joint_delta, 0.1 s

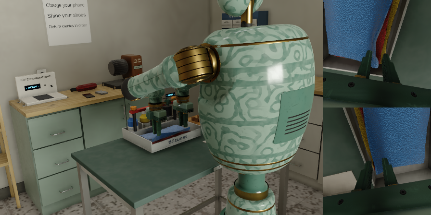R joints 78 17 -100 70 105 -85 -10, 516 -98 84, 0 1 -100, 100 0 0, 22. L joints 74 14 -92 68 100 -91 -6, 513 72 82, 1 0 -100, -100 0 -1, 22. Torso joints 413. Base. Camera -660 855 610, 79 -55 -27, -58 -81 -5

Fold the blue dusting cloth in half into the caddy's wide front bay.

R526511499549516476544538 L524530498562520471541538 B500500500
